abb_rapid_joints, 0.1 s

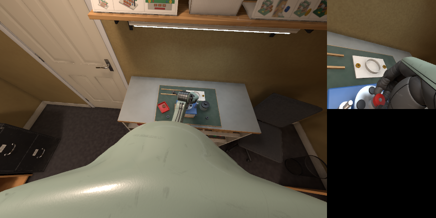R joints 15 6 107 -18 -80 28, 578 -182 140, 1 0 -100, 70 -71 1, 14, tips 12 40 147, 31 73 149, 8 74 150, -13 50 69. Torso joints 833. Camera 95 3 915, 47 2 -88, 4 -100 0
MoveAbsJ [15.3,6.3,107.2,-17.8,-80.3,28.0], vmax, fine, tool0;
g_MoveTo 14.2;
Set_thumb [12.2,39.8,147.0];
Set_index [31.5,72.6,149.0];
Set_middle [8.1,73.7,149.6];
Set_ring [-13.3,50.5,68.6];
Set_torso [833.4];

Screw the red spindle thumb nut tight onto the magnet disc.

MoveAbsJ [11.0,9.5,103.4,-27.9,-88.1,46.2], vmax, fine, tool0;
g_MoveTo 0.0;
Set_thumb [25.0,66.3,137.1];
Set_index [28.7,61.0,144.8];
Set_middle [7.5,59.5,142.7];
Set_ring [-13.3,51.2,67.3];
